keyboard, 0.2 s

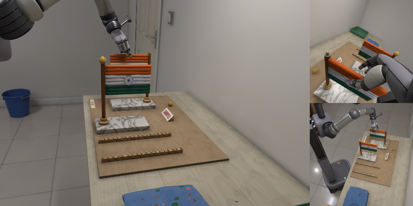R -99 200 1044, 41 91 11, 25 0 -97, 22, tips 12 15 105, 12 63 106, 5 37 62, -9 34 55. Base. Camera 1257, 2 37 93, 100 -6 0

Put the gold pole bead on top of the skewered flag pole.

> r1
